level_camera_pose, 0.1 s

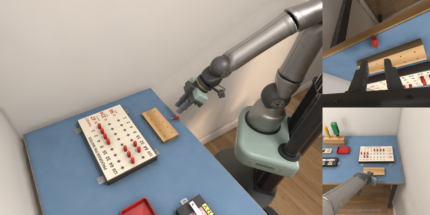R 93 612 635, -57 82 -6, 11 0 -99, 26. Base. Camera 1499, 2 70 72, 100 -3 0
R523653409443582494511500401026 B500500500

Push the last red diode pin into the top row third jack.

R523658409443582494511500401026
